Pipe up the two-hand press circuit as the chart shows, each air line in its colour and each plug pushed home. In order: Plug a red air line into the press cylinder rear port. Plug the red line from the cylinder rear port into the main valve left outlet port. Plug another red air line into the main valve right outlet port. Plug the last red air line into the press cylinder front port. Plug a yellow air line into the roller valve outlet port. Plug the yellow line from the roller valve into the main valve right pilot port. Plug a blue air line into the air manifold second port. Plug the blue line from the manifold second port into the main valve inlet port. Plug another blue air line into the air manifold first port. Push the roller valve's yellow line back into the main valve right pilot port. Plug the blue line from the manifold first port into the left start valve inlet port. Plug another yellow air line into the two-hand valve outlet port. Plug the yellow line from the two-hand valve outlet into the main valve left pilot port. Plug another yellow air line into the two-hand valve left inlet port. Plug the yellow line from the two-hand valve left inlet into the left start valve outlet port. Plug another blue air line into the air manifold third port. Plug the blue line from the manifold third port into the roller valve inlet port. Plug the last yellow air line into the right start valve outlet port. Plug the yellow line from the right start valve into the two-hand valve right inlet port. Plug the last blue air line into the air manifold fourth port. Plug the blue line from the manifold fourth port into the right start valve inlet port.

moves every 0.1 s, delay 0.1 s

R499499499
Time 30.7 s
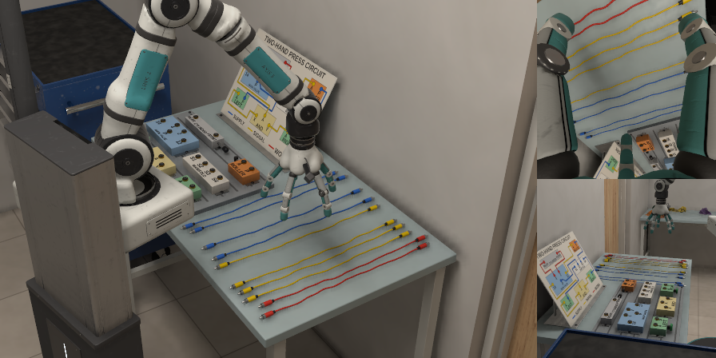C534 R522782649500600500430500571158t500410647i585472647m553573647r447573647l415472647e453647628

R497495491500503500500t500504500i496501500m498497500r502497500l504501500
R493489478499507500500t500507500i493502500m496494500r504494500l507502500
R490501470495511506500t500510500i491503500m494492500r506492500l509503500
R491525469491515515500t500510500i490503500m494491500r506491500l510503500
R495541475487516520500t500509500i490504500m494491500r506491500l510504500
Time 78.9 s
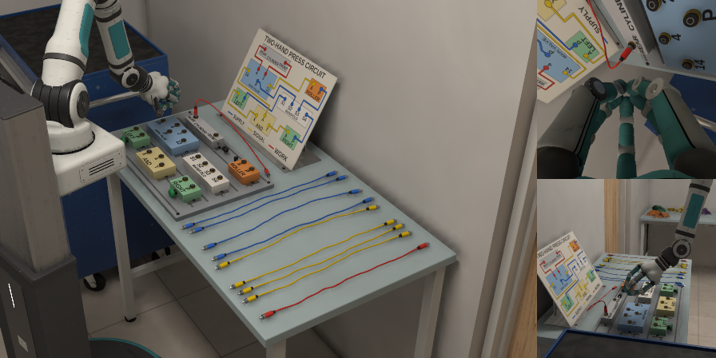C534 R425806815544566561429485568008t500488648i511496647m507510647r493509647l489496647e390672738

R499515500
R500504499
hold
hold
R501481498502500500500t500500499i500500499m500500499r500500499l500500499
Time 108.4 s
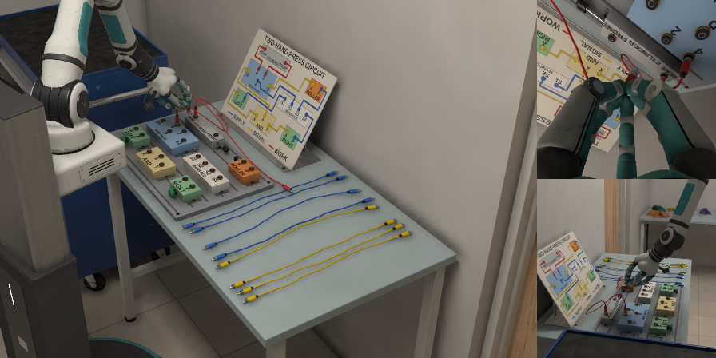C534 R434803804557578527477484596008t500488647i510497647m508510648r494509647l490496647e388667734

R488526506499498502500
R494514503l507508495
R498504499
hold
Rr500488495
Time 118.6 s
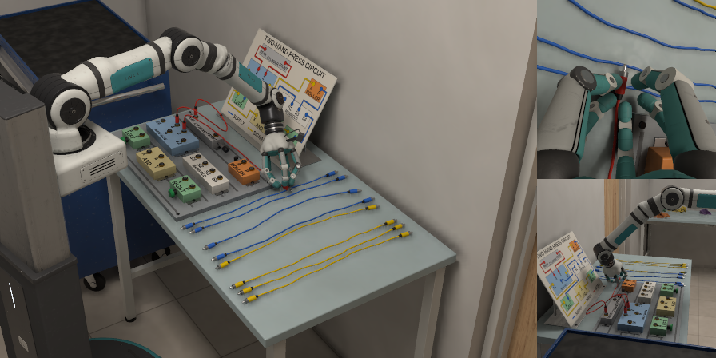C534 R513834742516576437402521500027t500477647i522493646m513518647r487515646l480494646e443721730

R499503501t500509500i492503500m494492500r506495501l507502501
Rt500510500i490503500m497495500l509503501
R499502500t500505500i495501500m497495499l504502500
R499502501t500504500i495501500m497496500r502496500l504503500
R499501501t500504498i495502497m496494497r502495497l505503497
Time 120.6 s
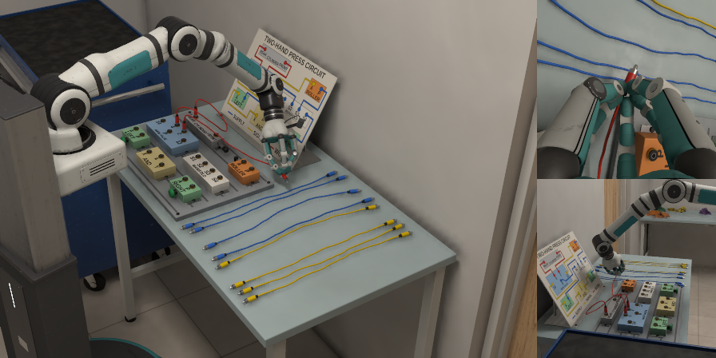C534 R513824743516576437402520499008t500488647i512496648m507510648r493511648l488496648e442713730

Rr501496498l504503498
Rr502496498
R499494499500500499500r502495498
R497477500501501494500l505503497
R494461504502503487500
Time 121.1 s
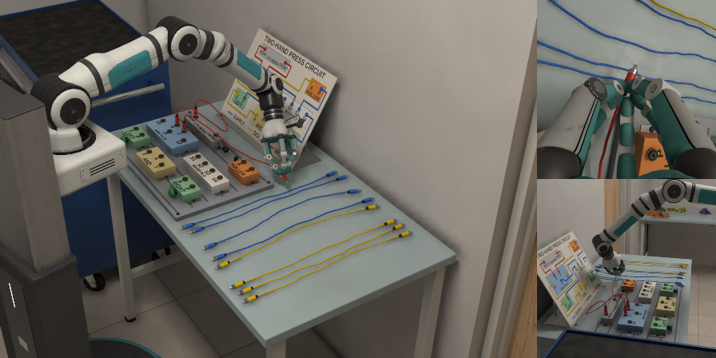C534 R512822743517575437402522499008t500488647i512496648m507510647r493510648l489496648e440709729

R491462506503503483500r502494497l505504497
R493481504l505504497
hold
Rr502494497l506504496
R501500499500500500500l506505496
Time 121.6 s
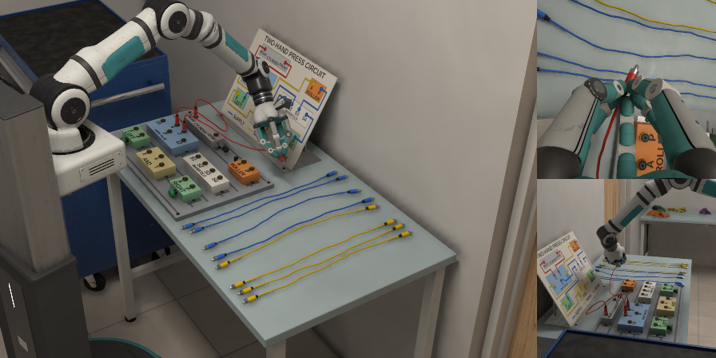C534 R510810746528573438408538503007t500488647i512496648m507510647r494510647l489496648e436699730

hold
Rr502493496l506505496
hold
R495491503501500497500l507506496
R488477510502499492500
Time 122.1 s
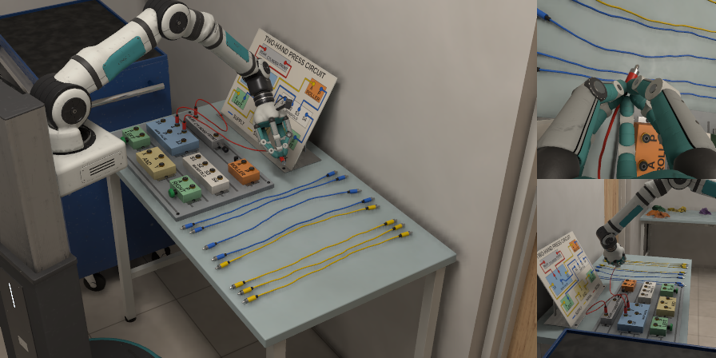C534 R510810746529573438408539503007t500488647i512496648m507509647r494509647l489496647e435697730

R478471518505499485500r502493496l507506495
R469475525509499477500r502492496
R465481529513499473500
R466486530517499474500l507506495
R469489527521499478500
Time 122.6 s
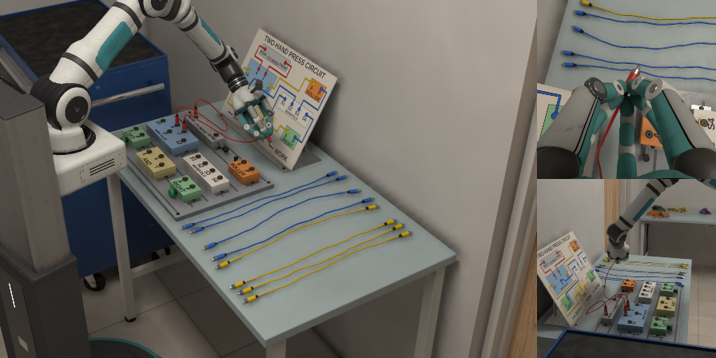C534 R496797759557566451429569511007t500488647i512496648m507510647r494509647l490496647e418681733

R470489525525499481500
R471488524528500484500r502492496l507507495
R472489524530500487500
R473489523531500491500r501491496
R473489523533501495500l508507495
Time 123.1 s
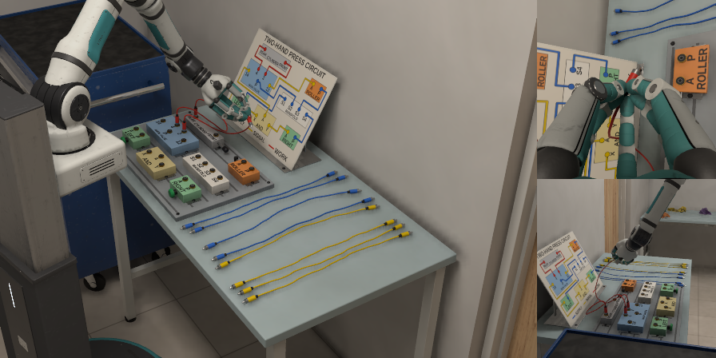C534 R481791775578561484452574548007t500488647i512496648m508510647r494509647l490496647e404670731

R473489523534502499500
R473489523534502502500
R473489524533502505500l508507494
R472491525532503509500
R475503522530504512500r501491496l508508494
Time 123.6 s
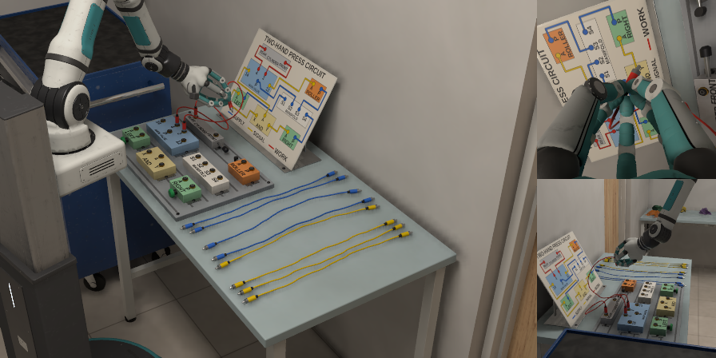C534 R465786790577561520454530584007t500488647i512496648m508510647r494509647l490496647e396662725

R482522516526507515500
R488537511522509518500
R494543507519510519500
R497541502513509515500
R498534500505505509500l509508494
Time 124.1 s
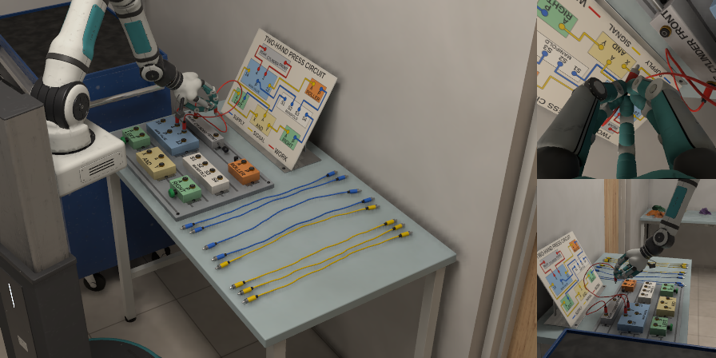C534 R457802799562569537468479592007t500488647i512496648m508510647r494508647l490496647e401670732

R498522500501502504500
R499509499
Rr500491496
hold
Rl509509493
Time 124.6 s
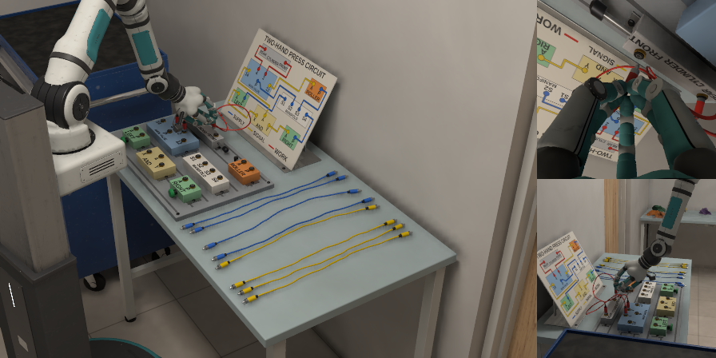C534 R456811799560572537472476593007t500488647i512496648m508510647r494508647l490496647e402673735

hold
hold
R500503498499501499500
R500508497499503496500
R501509500499502496500
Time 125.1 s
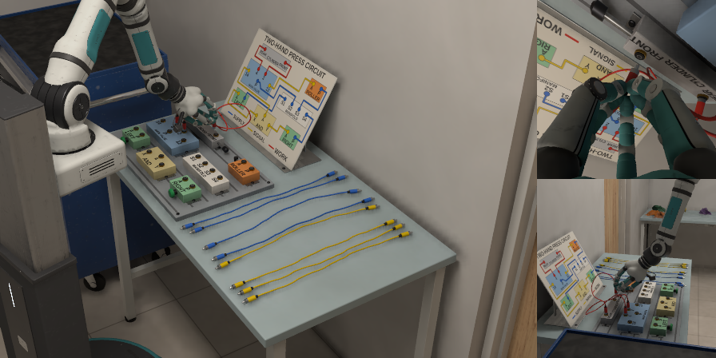C534 R457812799561571535473477593006t500488647i512496648m508510647r494508647l490496647e402676737

R503507503
R503505501r499491496l510509493
R501504498
R499502497
hold
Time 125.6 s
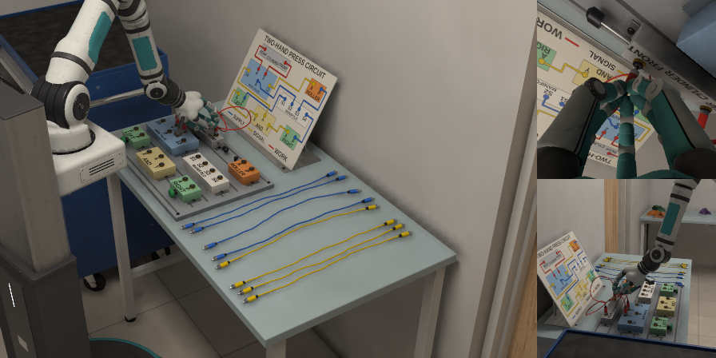C534 R457815800563570534474478594007t500488647i512496648m508510647r494509647l490497647e403678739

hold
hold
R501500498497500505500
R501499498494500510500
R501499498494500513500l511509492
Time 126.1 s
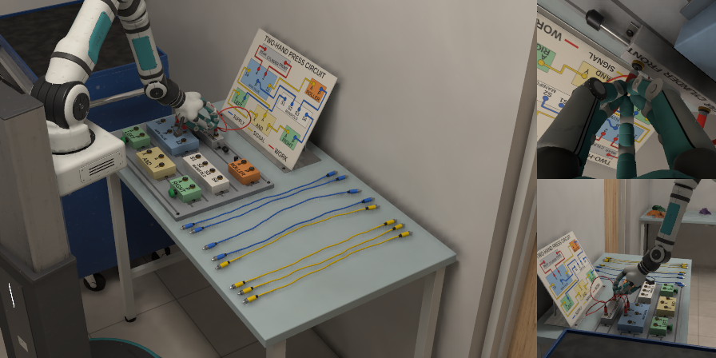C534 R457815799560573532475480595007t500489647i512496648m507510647r494509647l490497647e403677738

R501499499494500513500r500490496
R501499499494500511500
R500500499495500510500l511508492
R500501499496500509500
R500504499
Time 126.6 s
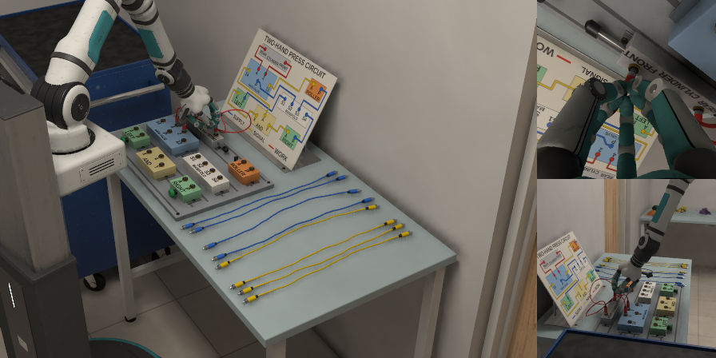C534 R457815799544587523479485597007t500489647i512496648m507510647r494509646l490497647e406675735

R500506498
R499508497l511508492
R499509497r499490497
R499510498l512508492
R500509498
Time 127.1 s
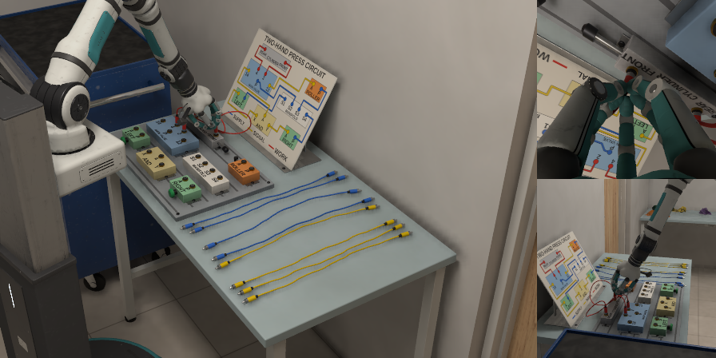C534 R457817799542588523479485597007t500489647i512496648m507510647r494508647l490497647e407676735

R499507497
R499505497
R499501497
R499498497
R500496498l513509492
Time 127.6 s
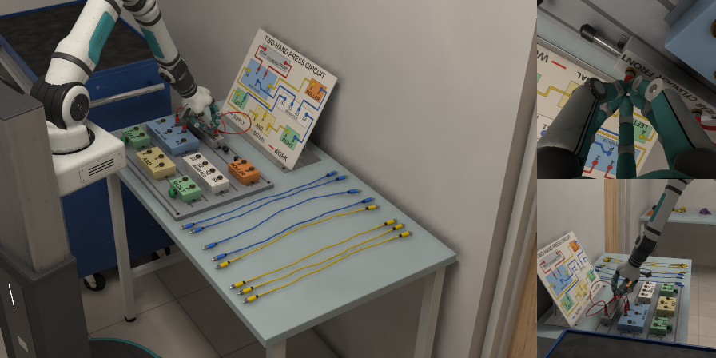C534 R457816800542588523479485597006t500488647i512496648m507510647r494508647l489497647e407675735

R500495498r500491496
hold
hold
R499499498r499491496
R499500498t500498499i502499499m501502499r496494496l508507492
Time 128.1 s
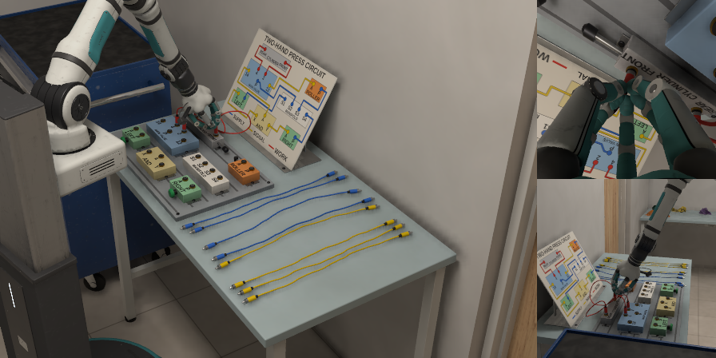C534 R457816799541588522479485597006t500488647i512496648m508510648r495508647l490497647e407675735

Rt500494499i505498499m503504499r493498496l504506492
Rt500491499i508497499m504507499r490502496l499504492
Rt500491500i508497500m505507500r489504497l496503494
Rr488505498l495502495
R498497498r490505500l495502497
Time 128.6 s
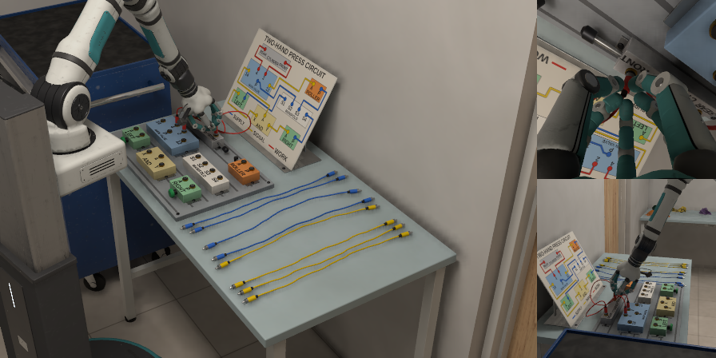C534 R457816799541588522479486597022t500479646i519494647m512516646r489513643l486497642e407675735

R497498497r493504501l495500500
R497499497i501500500r497504502l495498503
R497499497r503503503l496495506
Rr506501503
hold
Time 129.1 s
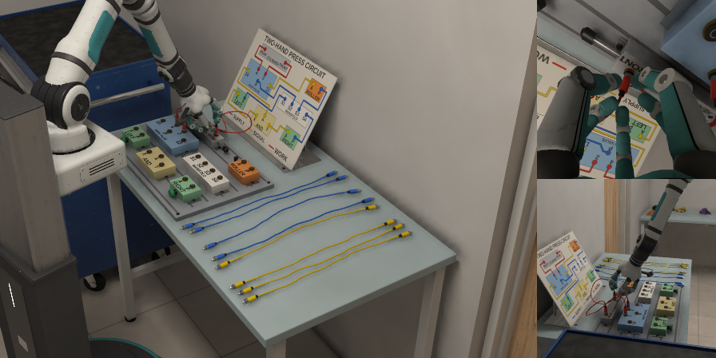C534 R456816799541588522479485597031t500478647i521493647m513518647r482519645l479495644e406674735

hold
Rl500499501
R500497498r501500500
R500482497502500499500
R500465496503500498500
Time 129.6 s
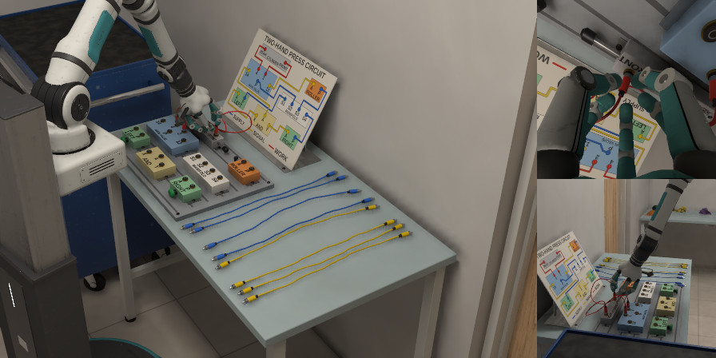C534 R456815798542588523479485597029t500478647i521493647m513518647r487518647l478493647e405672733

R500451494502498496500
R501446490499496493500
R504451477495496492500
R508461462490498493500
R511477450486499495500
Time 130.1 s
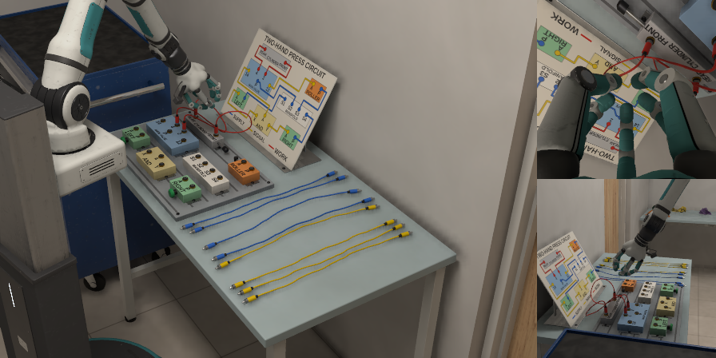C534 R457789791550584523473490596029t500478647i521493647m513518647r487518647l478493647e398656716

R512491443482499496500
R513500440479500498500
R513504440477501501500
R514509441476501504500
R514513442476502507500
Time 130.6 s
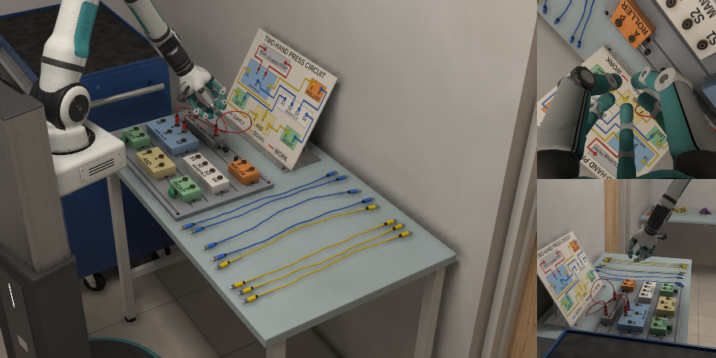C534 R464786759552585492471526592029t500478647i521493647m514518647r487518647l478493647e400653710

R514518443476502510500
R514521444476503513500
R514522443477504516500
R514522443480505519500
R514522443483507521500
